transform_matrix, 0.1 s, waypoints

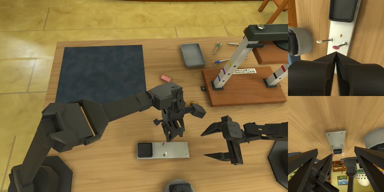R 150 -106 844, 4 72 -69, -100 8 3, 66. L 183 13 817, -53 1 -85, 85 5 -53, 0. Camera 19 139 1472, 47 -6 -88, -7 -100 3
right matrix: -0.076 -0.996 0.037 0.150 -0.690 0.079 0.720 -0.106 -0.720 0.029 -0.693 0.844; gripper: 0.066
left matrix: -0.037 0.846 -0.531 0.183 0.999 0.050 0.011 0.013 0.036 -0.530 -0.847 0.817; gripper: 0.000

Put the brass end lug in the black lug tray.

right matrix: -0.089 -0.996 0.032 0.150 -0.681 0.084 0.727 -0.114 -0.726 0.043 -0.686 0.848
left matrix: -0.072 0.861 -0.503 0.183 0.996 0.084 0.000 0.013 0.043 -0.501 -0.864 0.817
